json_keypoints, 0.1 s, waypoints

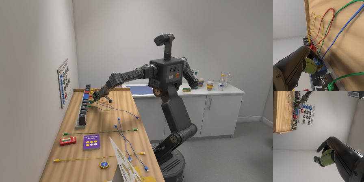R 368 -365 329, 92 27 -27, -15 91 40, 7, tips 15 31 124, 15 63 126, 7 43 74, -10 40 66, -21 39 60. L 424 523 55, 49 58 -65, -74 68 4, 1, tips 17 -35 124, 18 -58 126, 7 -45 63, -10 -43 56, -22 -42 51. Base. Camera -1056 1314 781, 70 -63 -35, -66 -75 3
{"right": {"points": [257.5, -397.4, 361.5, 370.3, -377.4, 323.1, 366.3, -352.6, 333.9], "thumb": [15.2, 31.0, 124.5], "index": [15.1, 63.2, 125.8], "middle": [6.7, 43.4, 73.7], "ring": [-9.7, 40.3, 65.8], "little": [-21.5, 38.8, 59.8]}, "left": {"points": [365.2, 453.9, 133.2, 416.3, 530.3, 55.3, 431.9, 515.9, 54.4], "thumb": [17.2, -35.3, 124.4], "index": [17.5, -57.9, 125.5], "middle": [6.7, -45.0, 62.6], "ring": [-10.2, -42.8, 55.8], "little": [-22.0, -42.2, 50.8]}, "base": [0.0, 0.0, 0.000]}

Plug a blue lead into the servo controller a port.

{"right": {"points": [257.9, -397.3, 362.1, 370.3, -376.8, 323.3, 366.5, -353.1, 333.6], "thumb": [15.7, 31.7, 124.7], "index": [14.8, 62.9, 125.7], "middle": [6.6, 43.5, 73.7], "ring": [-9.8, 41.2, 65.3], "little": [-21.0, 38.8, 58.4]}, "left": {"points": [364.3, 453.0, 133.2, 415.8, 528.9, 55.3, 430.5, 515.3, 54.4], "thumb": [20.2, -61.0, 113.7], "index": [20.2, -33.5, 113.7], "ring": [-10.7, -42.4, 56.3], "little": [-21.3, -41.3, 51.4]}}
